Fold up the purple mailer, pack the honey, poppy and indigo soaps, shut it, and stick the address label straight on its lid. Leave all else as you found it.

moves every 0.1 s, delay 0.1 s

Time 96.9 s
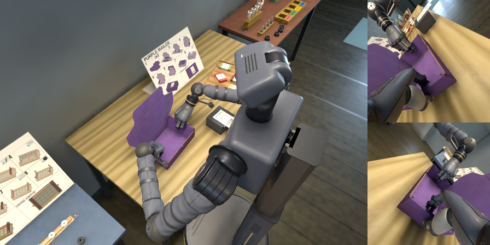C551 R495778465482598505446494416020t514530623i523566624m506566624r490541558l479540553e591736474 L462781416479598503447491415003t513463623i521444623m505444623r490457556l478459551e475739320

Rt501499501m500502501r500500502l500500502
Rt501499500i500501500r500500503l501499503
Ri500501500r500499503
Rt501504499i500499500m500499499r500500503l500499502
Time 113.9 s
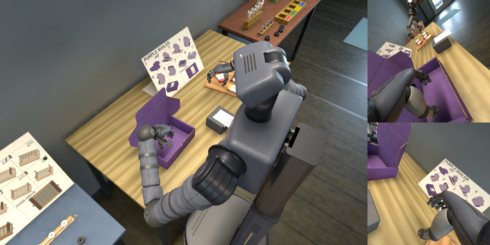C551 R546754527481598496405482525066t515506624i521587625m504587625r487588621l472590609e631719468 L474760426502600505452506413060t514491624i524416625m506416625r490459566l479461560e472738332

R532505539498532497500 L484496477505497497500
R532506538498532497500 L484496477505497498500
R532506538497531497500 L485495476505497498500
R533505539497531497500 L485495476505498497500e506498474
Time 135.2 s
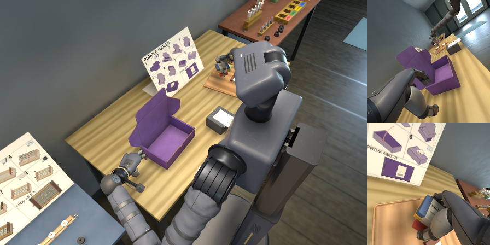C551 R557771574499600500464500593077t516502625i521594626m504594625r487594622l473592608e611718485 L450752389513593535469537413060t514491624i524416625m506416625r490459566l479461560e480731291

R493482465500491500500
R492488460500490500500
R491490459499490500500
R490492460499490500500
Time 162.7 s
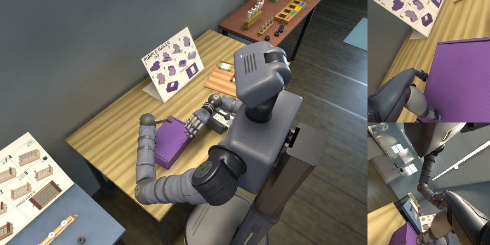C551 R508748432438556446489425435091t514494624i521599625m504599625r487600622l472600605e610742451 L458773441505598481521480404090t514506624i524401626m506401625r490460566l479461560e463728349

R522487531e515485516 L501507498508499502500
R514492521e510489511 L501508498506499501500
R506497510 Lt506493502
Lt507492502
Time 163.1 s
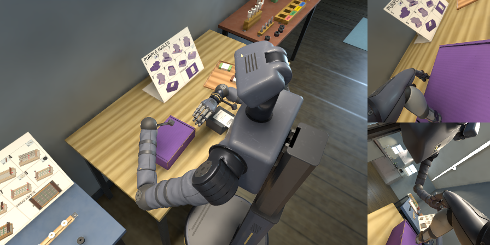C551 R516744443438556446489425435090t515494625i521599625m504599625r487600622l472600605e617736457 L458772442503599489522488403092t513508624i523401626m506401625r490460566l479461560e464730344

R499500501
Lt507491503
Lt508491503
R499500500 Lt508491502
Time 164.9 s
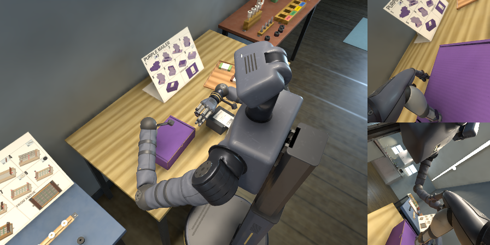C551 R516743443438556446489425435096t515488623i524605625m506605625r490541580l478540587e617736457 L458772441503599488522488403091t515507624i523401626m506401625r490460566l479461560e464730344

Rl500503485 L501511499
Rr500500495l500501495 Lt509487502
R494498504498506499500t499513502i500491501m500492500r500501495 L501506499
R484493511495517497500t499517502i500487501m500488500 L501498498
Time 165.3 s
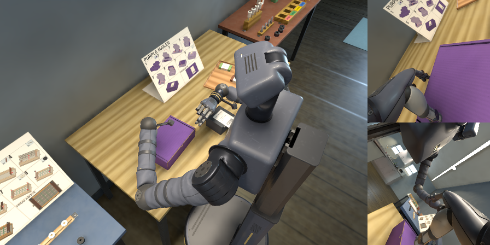C551 R516743443437556446488425435096t516488623i524605625m506606625r490540568l478539561e617736457 L458772441503599488522488403091t515507624i523401626m506401625r490460566l479461560e464730344

R479490517492525496500i500488500m500488500 L501489499
R480492521492528495500t500509500i500490500m500488500 L500482499
R484497523492528493500t500509500i500489500m500488500 L495478492501504501500t497504500
R487501525492528492500t500510500i500489500m500488500 L487478481500511501500t493510499
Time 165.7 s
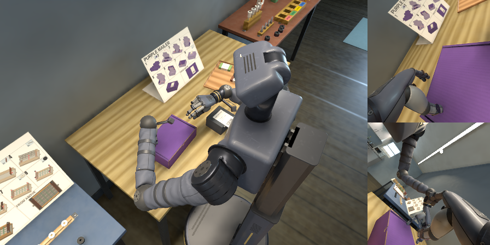C551 R507740452425556465462420453067t515506625i524588626m506590625r490540566l478539560e619738450 L458766441503599490522489403078t523494626i523401626m506401625r490460566l479461560e463730343

R491505526493528491500t500510500i500489500m500488500e514495486 L479479471499516500500t493510499
R496508527494528489500t500508500i500489500m500488500 L476480467498518499500
R502512526494526488500t500508500i500494500m500495500 L477482467497518500500t498502499
R507515525495525489500t500503500i500495500m500495500 L480483469497517500500
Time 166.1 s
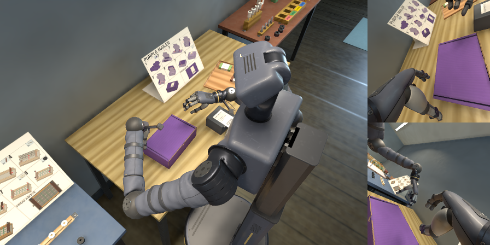C551 R504743464425565490437425482041t515518625i524573626m506574626r490540566l478539560e625736444 L449757428499599487498487401089t516505625i523401626m506401625r490460566l479461560e456723334

R511516523496523489500t500504500e515489496 L480484471497516500500
R514516521497522488500t500505499i500496499m500496499l501500499e504504473 L480484472497516500500
R515516519497520489500t500502500i500500499m500499500e492516456 L482486474498515500500
R511512512498514492500t500501500i500501500e490514464 L488491482499510499500
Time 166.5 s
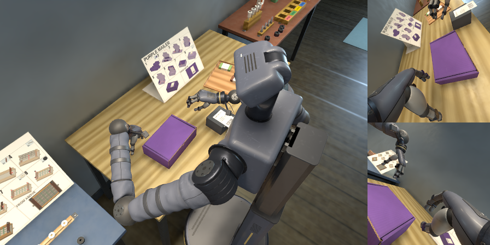C551 R509750475437577509424436510031t515524625i524569625m506570625r490540566l479539560e631733440 L441750416495599484474483405090t515505624i523401626m506401625r490460566l479461560e450716326

R506506505499506495500e493507481 L494496491499504499500
Re496503493 L499499498499501500500
hold
hold
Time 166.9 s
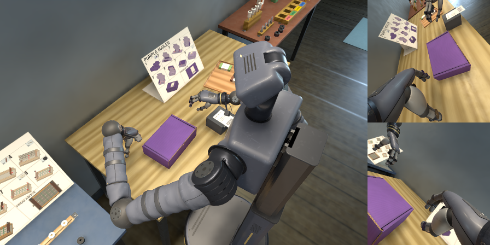C551 R512753477442581513421441518032t515523625i524571625m506571626r490540566l479539559e627737430 L438748412495599484468483407090t515506624i523401626m506401625r490460566l479461560e449713324

hold
hold
R500500500
hold
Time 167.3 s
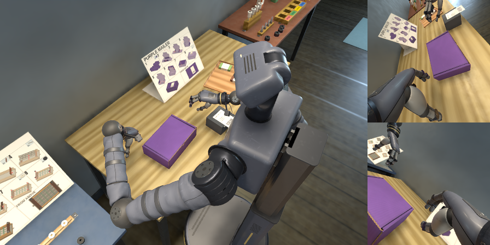C551 R512753477442581513421441518032t515523625i524571625m506571626r490540566l479539559e627737430 L438749412495598483468483407090t515506624i523401626m506401625r490460566l479461560e449713324

hold
R501500500
hold
hold
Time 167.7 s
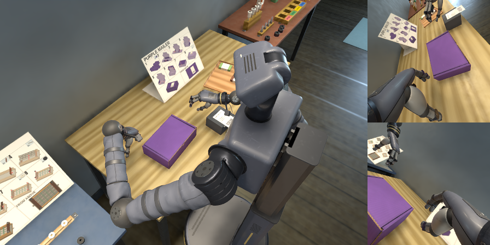C551 R512753477442581513421441518032t515523625i524571625m506571626r490540566l479539559e628737430 L438749412495598483468483407090t515506624i523401626m506401625r490460566l479461560e449713324

hold
B496500497
B484500490
B469501480
L504497498 B456501472
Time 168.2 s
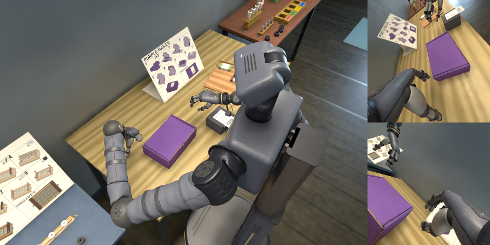C551 R515753477443581513421442519032t515523625i524571625m506571626r490540566l479539559e631736428 L440749412495598483467483407090t515506624i523401626m506401625r490460566l479461560e451713324

R506497497500501501500 B447502467
L503498499 B442502464
B442502464
B447502467
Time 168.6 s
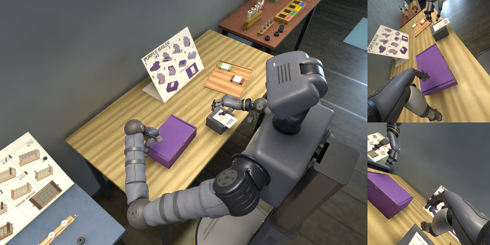C551 R545752468444581519424441527032t515523625i524571625m506571626r490540566l479539559e654737408 L464748412493598484458483411090t515506624i523401626m506401625r490460566l479461560e464713323

B455501472
B467501480
B482500489
hold
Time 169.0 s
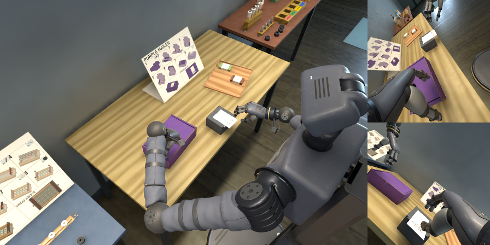C551 R570752458446580524427441533032t515523625i524571625m506571626r490540566l479539559e673737389 L485748408491598485451483415090t515506624i523401626m506401625r490460566l479461560e477713320

L496503502
hold
R500500500
hold
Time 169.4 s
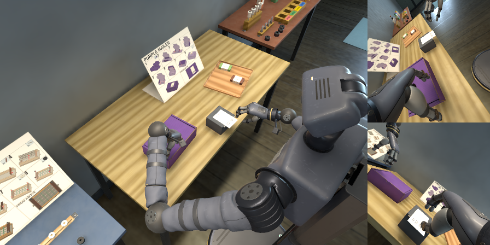C551 R570753458446581524427441534032t515523625i524571625m506571626r490540566l479539559e674737388 L484749409492598485450483415090t515506624i523401626m506401625r490460566l479461560e478713320

L501499499
hold
hold
R500506499501500503500t500506500i500495500m500495500
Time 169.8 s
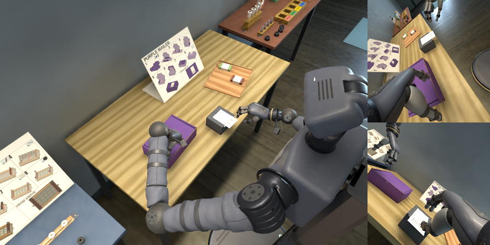C551 R571752458446581524427441534032t515523625i524571625m506571626r490540566l479539559e674737388 L485749408491598485450483415090t515506624i523401626m506401625r490460566l479461560e478713320

R502512498503499506500
R503515497503499507500t500502500i500497500m500497500e524481519
R503515499503499507500t501508498i499496499m500496499r500500499e525478528
R503516500502500504500t500501500i500498500m500498500r500500501e515486519
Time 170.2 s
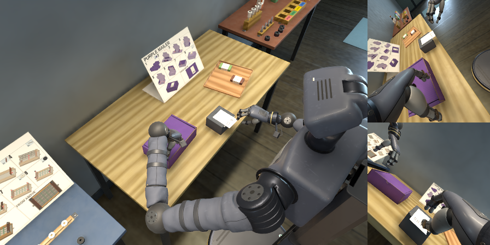C551 R571756457440576526431435531023t515528625i524566626m506566626r490540566l479539559e680732392 L485749408491598485450483415090t515506624i523401626m506401625r490460566l479461560e478713320

R503515501502501503500r500500501e501499500
R501510500502500504500e490510482
R501508499502500505500t500499500e483515473
R501508499502500505500
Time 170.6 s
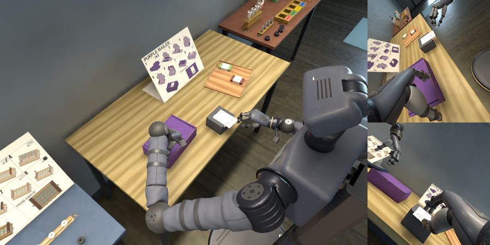C551 R572762457436571528435430529019t515530625i524564625m506564626r490540566l479539559e682730393 L485749408491598485450483415090t515506624i523401626m506401625r490460566l479461560e478713320

R501509499502500504500
R501512500503500505500
R498517503505499509500
R494519506505499512500
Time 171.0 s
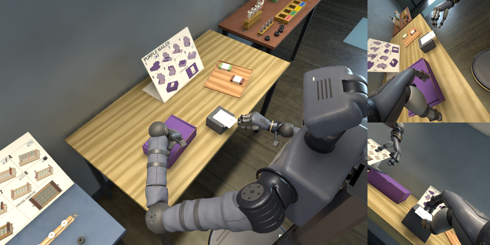C551 R572766457431565531440424527020t515530625i524564625m506564626r490540566l479539559e672737381 L485749408491598485450483415090t515506624i523401626m506401625r490460566l479461560e478713320

R490514508504500509500
R488507510502500505500
R488503512501500502500
R489501511
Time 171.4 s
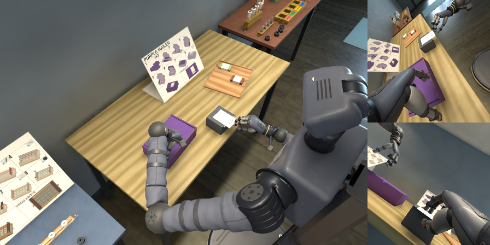C551 R568772460423554534451416522020t515530625i524564625m506564626r490540566l479539559e656745377 L485749408492598485450483415090t515506624i523401626m506401625r490460566l479461560e478713320

R489500510
R490499509
R494499505
hold
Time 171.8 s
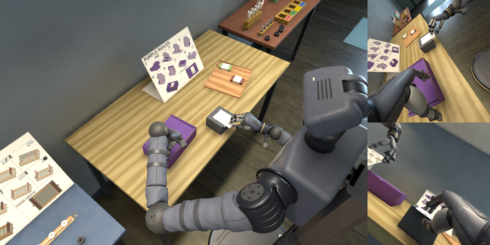C551 R563772465423553534451415521020t515530625i524564625m506564626r490540566l479539559e653747382 L485749408491598485450483415090t515506624i523401626m506401625r490460566l479461560e478713320

hold
hold
hold
Rt500506500i500495500m500495500
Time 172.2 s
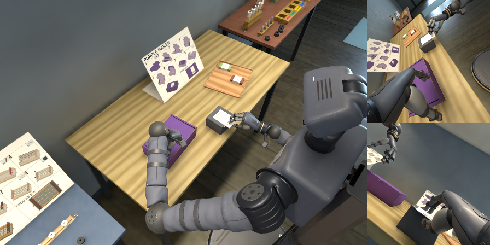C551 R563772465423553534451415521020t515530625i524564625m506564626r490540566l479539559e653747382 L485749408491598485450483415090t515506624i523401626m506401625r490460566l479461560e478713320

hold
Rt500506500i500494500m500494500
Rt500505500i500494500m500494500
Rt500505500i500494500m500494500
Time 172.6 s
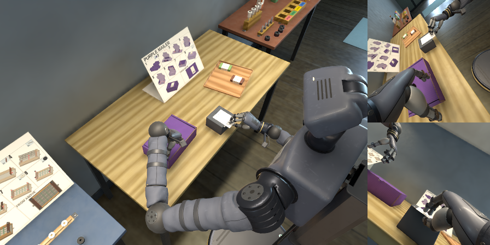C551 R563772465423553534451415521007t515536625i524558626m506558626r490540566l479539559e653747382 L485749408491598485450483415090t515506624i523401626m506401625r490460566l479461560e478713320

Rt500505500i500494500m500494500
Rt500506499i500498499m500497499
Rt500506498i499496498m500497498r500500499
Rt501511495i498494497m500495496r500500497l500500498
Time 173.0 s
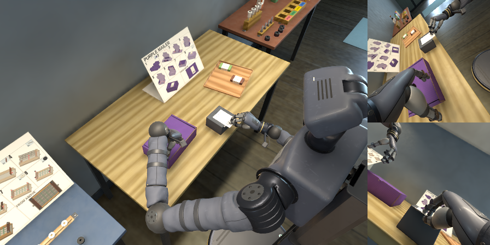C551 R563772465423553534451415521001t515539625i525555626m506555626r490540566l479539559e653747382 L485749408491598485450483415090t515506624i523401626m506401625r490460566l479461560e478713320

Rt501514494i497491496m500492495
Ri498491497r500500497l501500497
R501500499t501512496i498492497r500500497
R503495497r500500497l501501497e508497500
